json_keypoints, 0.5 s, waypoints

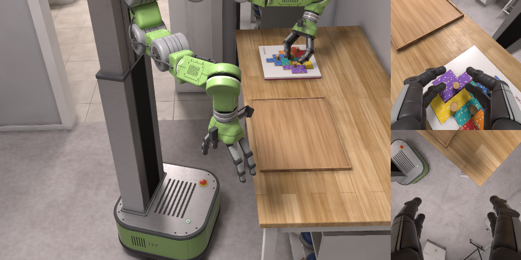R 427 -541 1068, 4 0 -100, 83 -56 3, 126, tips 18 -74 147, 18 74 147, -18 74 147, -18 -74 147. L 519 206 968, -23 -56 -80, -92 38 0, 37, tips 18 27 147, 18 -27 147, -18 -28 147, -18 27 147. Base. Camera 637 -1436 1923, -24 74 -63, 96 28 -4
{"right": {"points": [422.0, -541.4, 1188.0, 366.2, -500.2, 1065.8, 487.6, -581.5, 1070.3], "thumb": [18.4, -73.8, 146.7], "index": [18.4, 73.6, 146.7], "middle": [-18.4, 73.6, 146.7], "ring": [-18.4, -73.6, 146.7]}, "left": {"points": [547.0, 273.1, 1063.3, 492.5, 216.9, 967.9, 545.5, 195.1, 967.7], "thumb": [18.4, 26.6, 146.9], "index": [18.4, -26.6, 146.7], "middle": [-18.4, -27.9, 146.7], "ring": [-18.4, 26.6, 146.7]}, "base": [0.0, 0.0, 0.000]}

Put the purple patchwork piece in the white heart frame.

{"right": {"points": [421.5, -541.7, 1188.0, 365.8, -500.4, 1065.8, 487.1, -581.7, 1070.4]}, "left": {"points": [515.3, 355.5, 1133.1, 477.6, 288.2, 1036.8, 534.4, 281.2, 1036.5], "thumb": [18.4, 26.7, 146.9], "index": [18.4, -26.7, 146.6], "middle": [-18.4, -26.4, 146.4], "ring": [-18.4, 27.2, 146.7]}, "base": [0.0, 0.1, 0.000]}
